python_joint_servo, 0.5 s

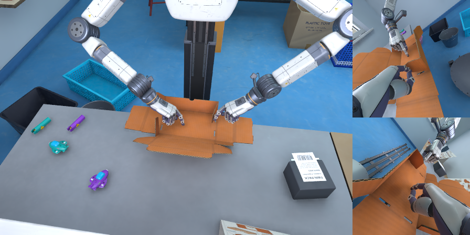R joints 31 46 -77 103 62 -33 -45, 378 -94 772, 18 3 -98, 0 100 3, 0, tips 32 78 95, 29 110 121, 5 40 64, -10 38 59, -22 38 54. L joints 57 59 -114 110 61 -11 -18, 339 168 791, 5 -6 -100, -23 97 -7, 0, tips 33 -78 95, 29 -110 121, 5 -40 64, -10 -38 58, -22 -38 54. Torso joints 798. Base. Camera 1093 57 1608, -67 -11 -74, -14 99 -1
right.servo_j([0.536, 0.802, -1.342, 1.796, 1.084, -0.575, -0.789])
right.gripper.move(0.000)
right.move_thumb(0.032, 0.078, 0.095)
right.move_index(0.029, 0.110, 0.121)
right.move_middle(0.005, 0.040, 0.064)
right.move_ring(-0.010, 0.038, 0.059)
right.move_little(-0.022, 0.038, 0.054)
left.servo_j([0.997, 1.030, -1.990, 1.924, 1.056, -0.187, -0.322])
left.gripper.move(0.000)
left.move_thumb(0.033, -0.078, 0.095)
left.move_index(0.029, -0.110, 0.121)
left.move_middle(0.005, -0.040, 0.064)
left.move_ring(-0.010, -0.038, 0.058)
left.move_little(-0.022, -0.038, 0.054)
torso.move(0.798)
base.move(0.000, 0.000, 0.000)

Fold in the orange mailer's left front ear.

right.servo_j([0.530, 0.795, -1.344, 1.795, 1.035, -0.597, -0.758])
right.move_thumb(0.032, 0.078, 0.094)
right.move_index(0.030, 0.103, 0.124)
right.move_little(-0.022, 0.037, 0.054)
left.servo_j([1.178, 0.935, -2.107, 1.869, 1.335, -0.211, -0.631])
